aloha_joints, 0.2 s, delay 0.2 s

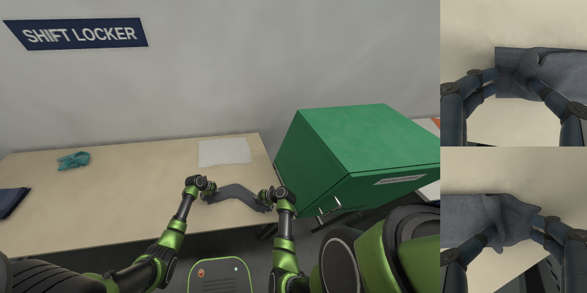R joints 23 -9 99 39 -79 102, 419 -288 827, 0 0 -100, -63 -78 0, 41, tips 0 -30 146, 12 29 147, -12 28 147. L joints -18 7 81 36 -69 113, 501 22 828, 0 0 -100, 21 -98 0, 41, tips 0 30 146, 12 -28 147, -12 -28 147. Torso joints 727. Base. Head -5 48. Camera 112 -8 1732, 67 -6 -74, -9 -100 0
[-0.312, 0.121, 1.415, 0.633, -1.212, 1.964, 0.32, 0.000, 0.030, 0.146, 0.012, -0.028, 0.147, -0.012, -0.028, 0.147, 0.394, -0.165, 1.725, 0.679, -1.383, 1.782, 0.33, 0.000, -0.030, 0.146, 0.012, 0.029, 0.147, -0.012, 0.028, 0.147, 0.727, 0.000, 0.000, 0.000, -0.087, 0.838]

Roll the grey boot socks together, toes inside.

[-0.262, 0.087, 1.475, 0.640, -1.264, 1.938, 0.36, 0.000, 0.031, 0.146, 0.012, -0.030, 0.147, -0.012, -0.030, 0.147, 0.464, -0.182, 1.754, 0.685, -1.437, 1.736, 0.35, 0.000, -0.031, 0.146, 0.012, 0.030, 0.147, -0.012, 0.030, 0.147, 0.727, 0.000, 0.000, 0.000, -0.085, 0.838]
